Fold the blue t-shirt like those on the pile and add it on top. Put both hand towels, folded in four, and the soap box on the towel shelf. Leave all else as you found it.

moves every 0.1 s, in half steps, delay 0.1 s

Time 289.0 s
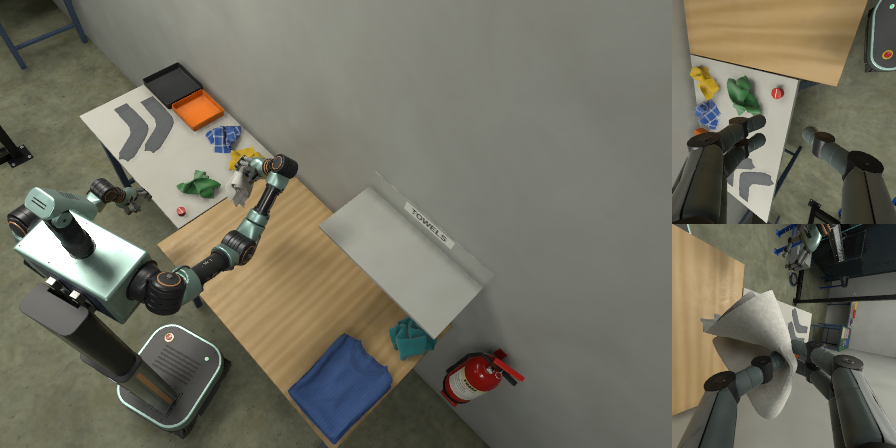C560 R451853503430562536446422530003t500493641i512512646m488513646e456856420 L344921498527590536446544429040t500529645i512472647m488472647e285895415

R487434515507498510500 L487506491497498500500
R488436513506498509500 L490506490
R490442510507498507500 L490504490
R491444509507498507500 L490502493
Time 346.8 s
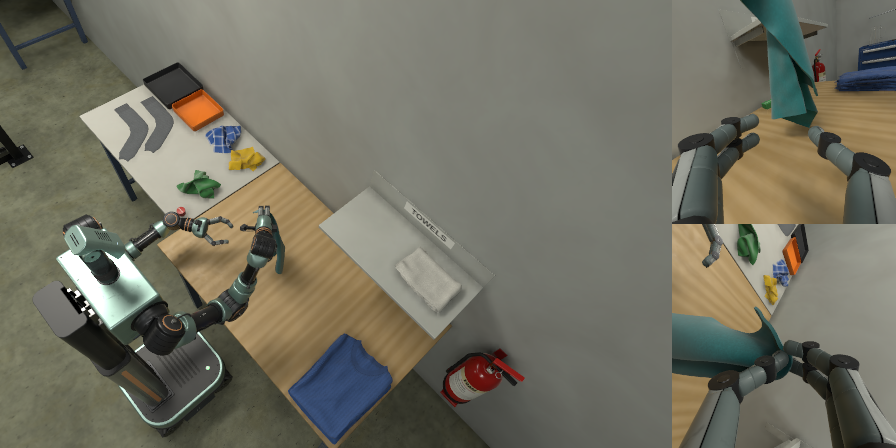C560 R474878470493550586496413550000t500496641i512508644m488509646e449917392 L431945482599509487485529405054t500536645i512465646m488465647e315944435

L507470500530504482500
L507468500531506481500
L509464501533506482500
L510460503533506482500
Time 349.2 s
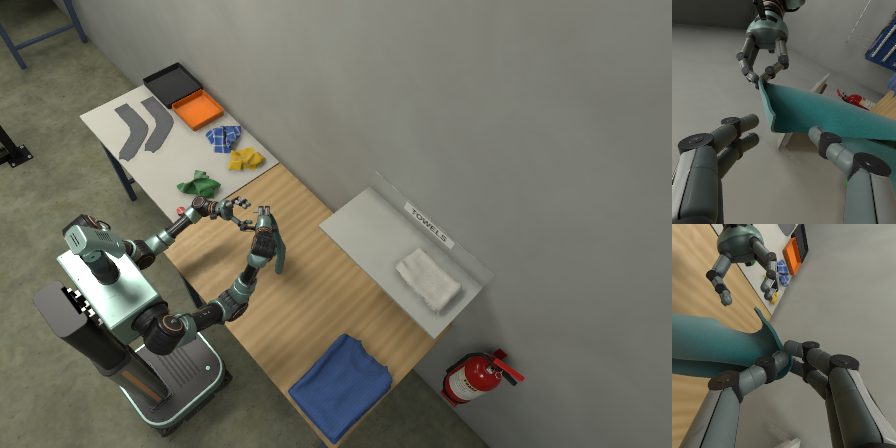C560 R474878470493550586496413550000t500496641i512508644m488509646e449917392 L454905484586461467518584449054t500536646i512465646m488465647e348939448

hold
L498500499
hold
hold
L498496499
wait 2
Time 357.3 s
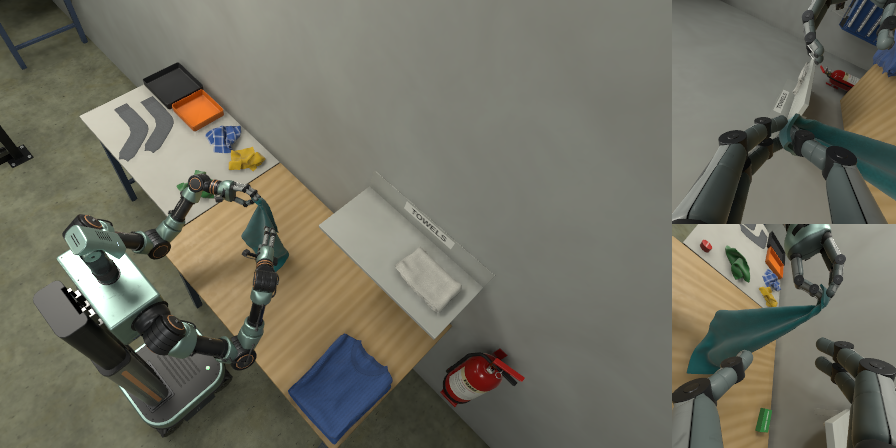C560 R476888447490541591535416541069t500457646i512543647m488543647e460926347 L463876485596492472497594465000t500508646i512496647m488498647e364929457

R498566476506512529500 L496468502512496511500
R498568479506512529500 L496466502512496511500
R497562483505512528500 L496466502512498511500
R495560486506512529500 L498466503513498512500
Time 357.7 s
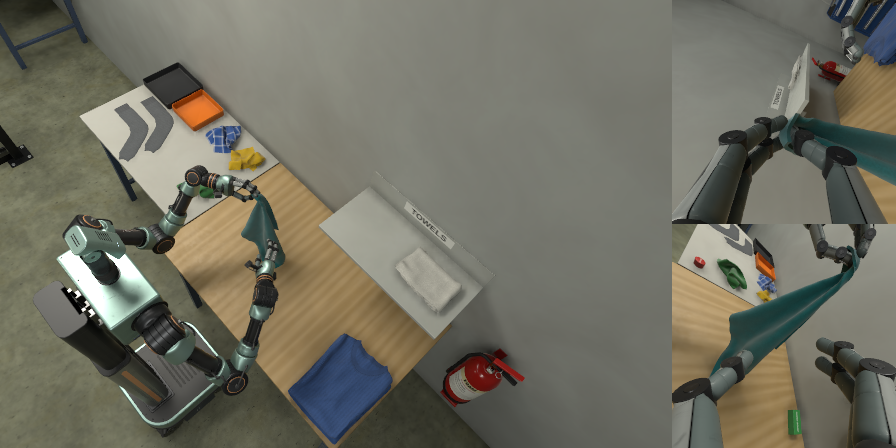C560 R476902442491535593555424534069t500457646i512543647m488543647e455927327 L463870486596503473490596473000t500508646i512496647m488498647e368925461

R494556491506512529500 L496466505513498512500
R495552494505510531500 L498466503515496511500
R492548497502508531500 L498468503513496509500
R492546497502508531500 L496470502512498511500
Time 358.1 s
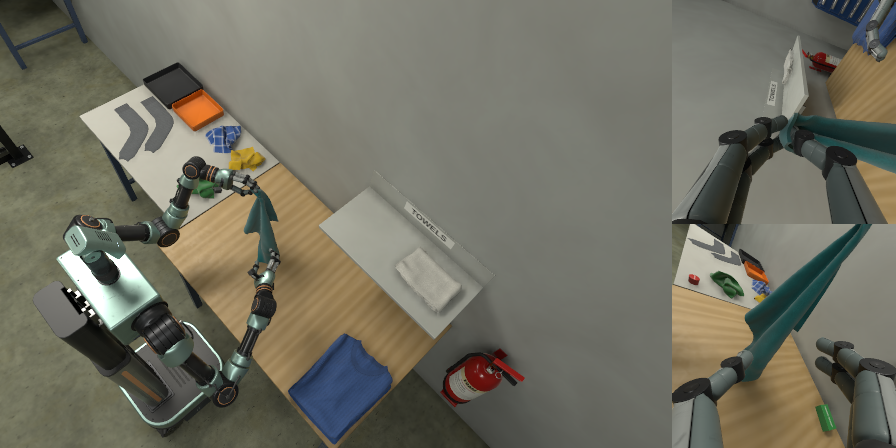C560 R476915440491529595573437526069t500457646i512543647m488543647e447930319 L463863487596513476482597482000t500508646i512496647m488499647e373918465

R492544497503508530500 L496470502512498511500
R492542497503506527500 L496470502510498510500
R493542500503506527500 L497470500511498508500
R492540501503506527500 L498472503511496508500
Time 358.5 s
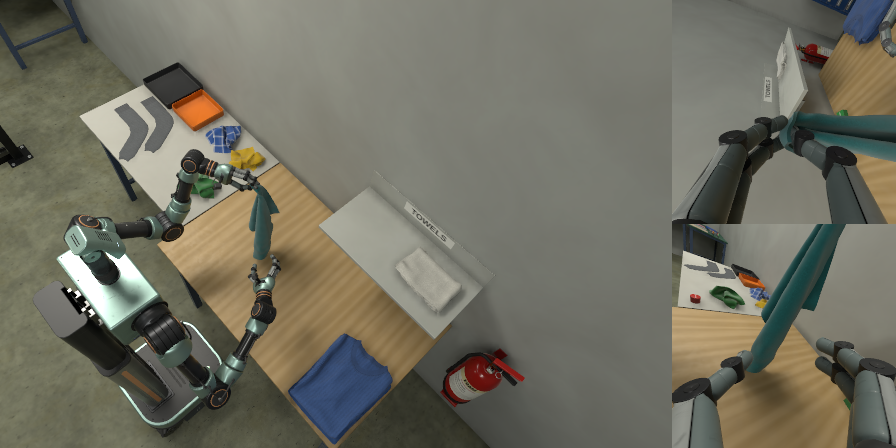C560 R475925439490526596587454521069t500457646i512543647m488543647e440933318 L463858488595523479475596489000t500508646i512496647m488499647e378911468

R492536501501506526500 L498474503509498509500
R492534501502506524500 L496474502509498509500
R492532501502506521500 L497478500510498507500
R490530503502506521500 L497478500508498506500
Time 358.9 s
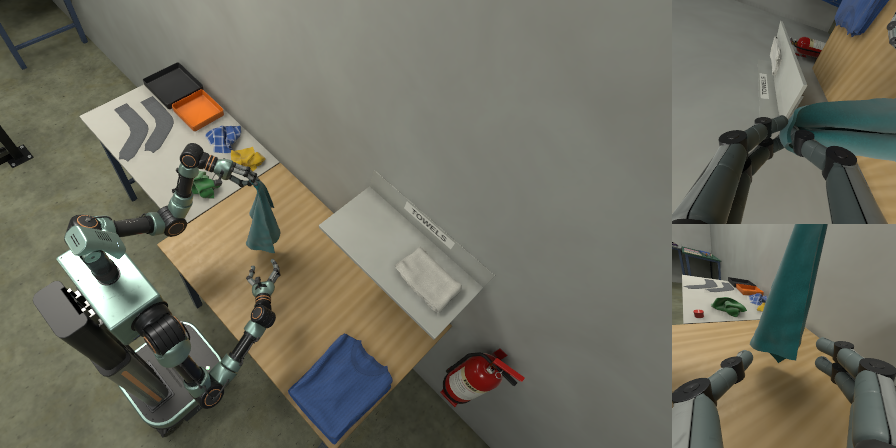C560 R473933440490522597595472516069t500457646i512543647m488543647e434936319 L463853488594530483469595496000t500508646i512496647m488499647e382904470

R490528503502506521500 L497478500508498506500
R492528504502504518500 L497480500507498507500
R492526504503504517500 L499480502507498507500
R492524504503504517500 L499482502506498505500
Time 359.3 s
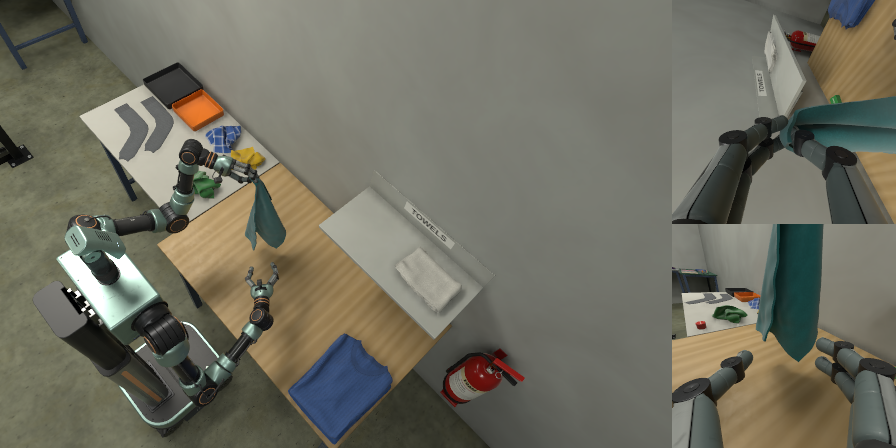C560 R472940441491520598598486512069t500457646i512543647m488543647e428938321 L463849489592536486464593501000t500508646i512496647m488499647e385899471

R489524505500504517500 L496482502506498505500
R489522505501504516500 L497482500506498505500
R493512503 L497488500505500504500
hold
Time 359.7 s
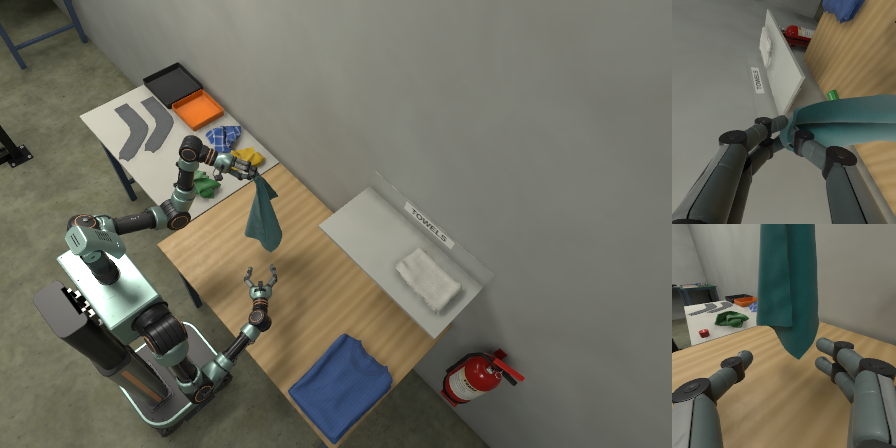C560 R470945442491518598600498509069t500457646i512543647m488543647e424940323 L464846489591540489460592504000t500508646i512496647m488499647e387894472

R498498499500500500500
hold
hold
hold
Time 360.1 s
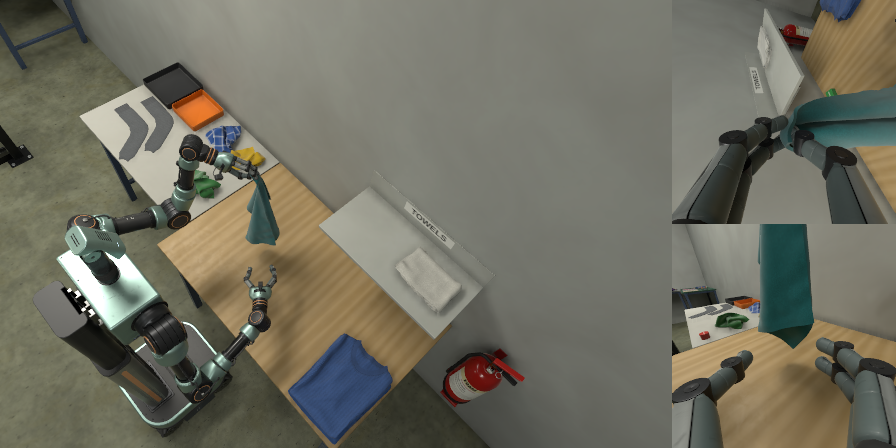C560 R470946442492517598600500509069t500457646i512543647m488543647e423940324 L464845489590541489459591505000t500508646i512496647m488499647e387893472

hold
hold
hold
hold
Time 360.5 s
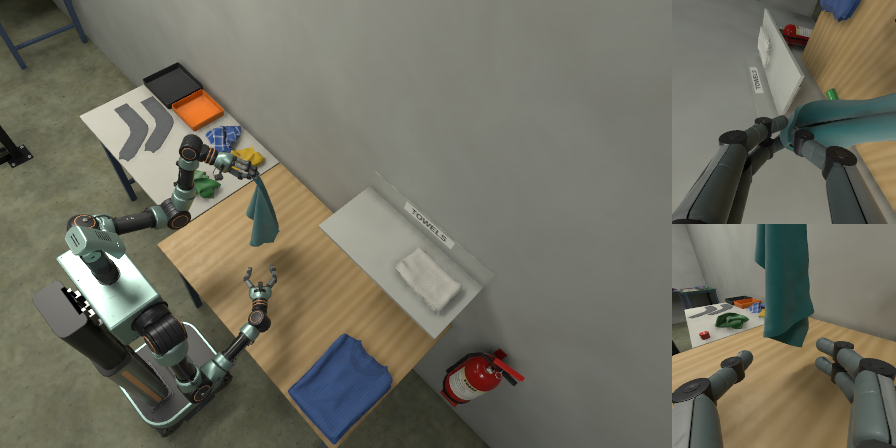C560 R470946442492517598600500509069t500457646i512543647m488543647e423940324 L464845489591541489459591505000t500508646i512496647m488499647e387893472

hold
hold
hold
hold
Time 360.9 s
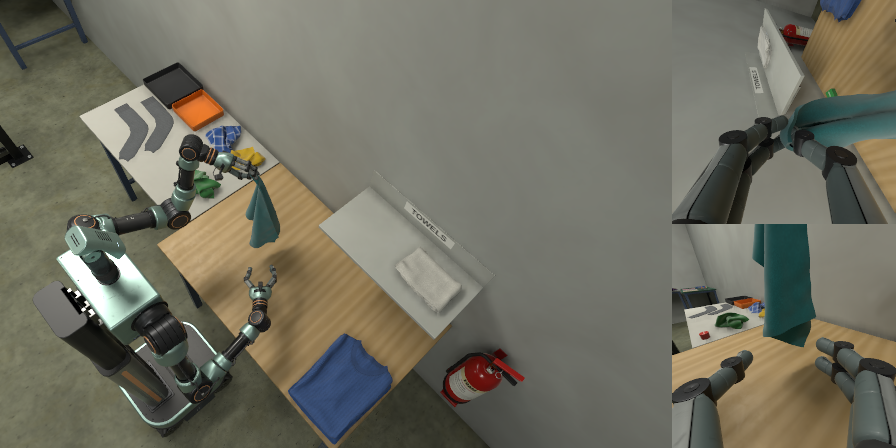C560 R470946442492517598600500509069t500457646i512543647m488543647e423940324 L464845489591541489459591505000t500508646i512496647m488499647e387893472

hold
hold
hold
hold
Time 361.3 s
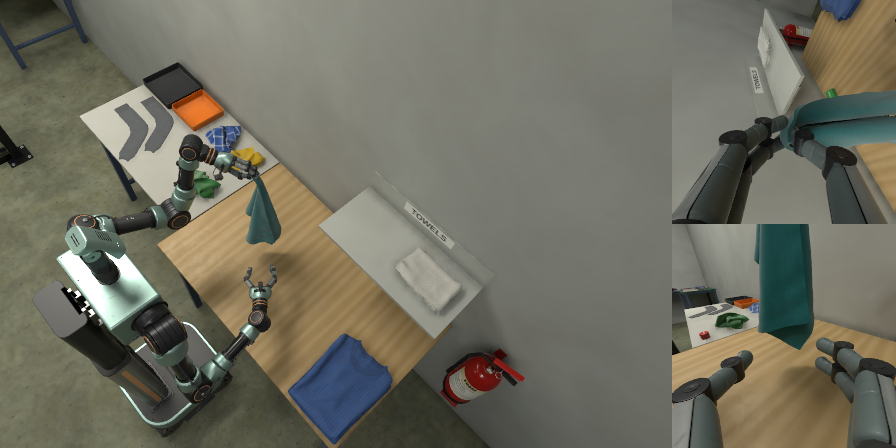C560 R470946442492517598600500509069t500457646i512543647m488543647e423940324 L464845489591541489459591505000t500508646i512496647m488499647e387893472

hold
hold
hold
hold
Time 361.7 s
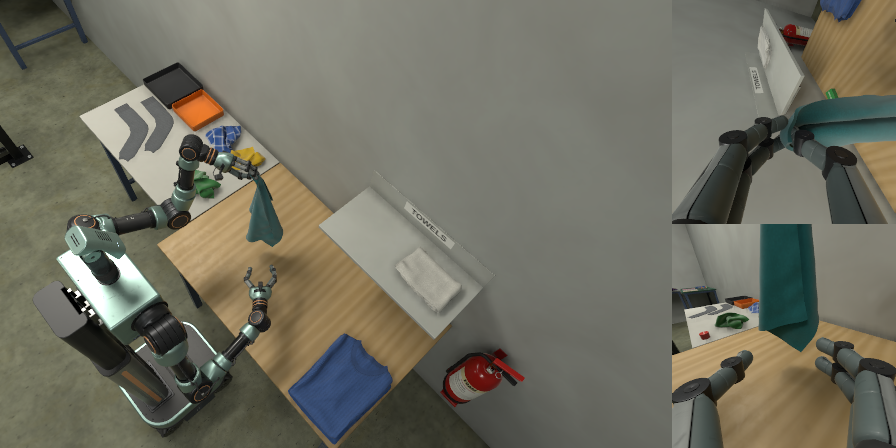C560 R470946442492517598600500509069t500457646i512543647m488543647e423940324 L464845489591541489459591505000t500508646i512496647m488499647e387893472

hold
hold
R500498500500498500500 L492498497498504499500
R503496500500494500500 L491496496500510497500
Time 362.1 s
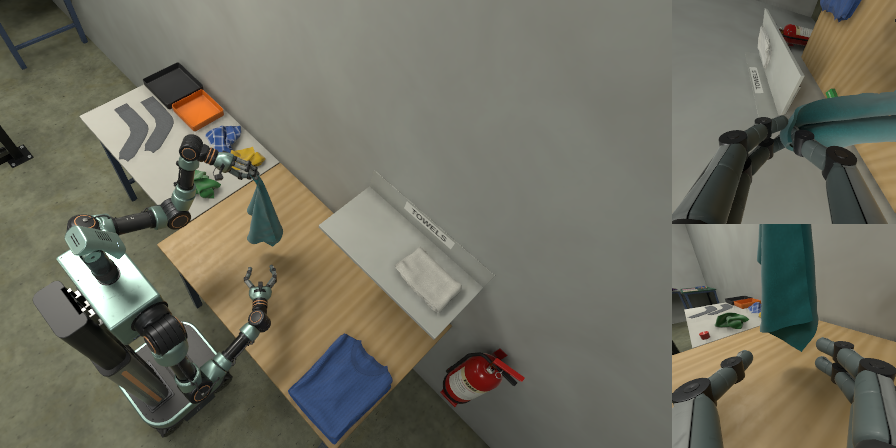C560 R470946442492517598600500509069t500457646i512543647m488543647e423940324 L464845489591541489459591505000t500508646i512496647m488499647e387893472

R506496499500492500500 L489498495500512497500
R504496498500492500500 L489498495498514496500
R504496498500490500500 L489498495498516496500
R504496498500490500500 L487496493498516496500
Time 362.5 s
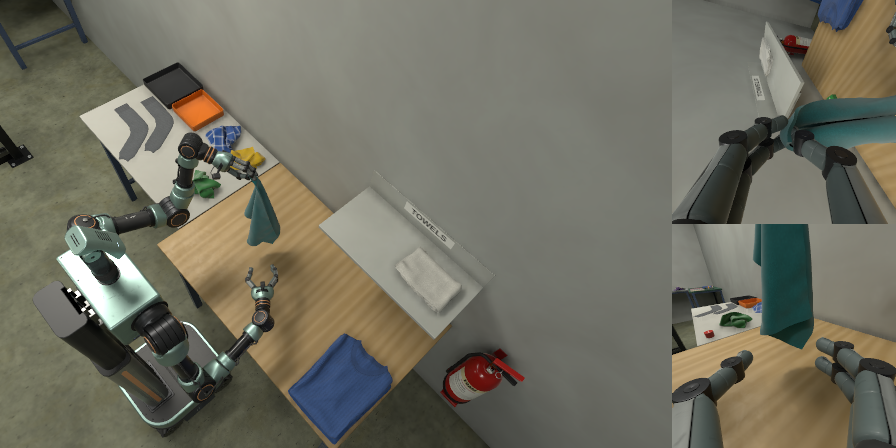C560 R471945442487517598599500513069t500457646i512543647m488543647e427940324 L462845488590539481462592507000t500508646i512496647m488499647e385894474

R507496497500490500500 L487496493498518496500
R507496497500488500500 L486498492498520496500
R507496497500486500500 L486498492498520496500
R507496497498486499500 L486498492498522496500
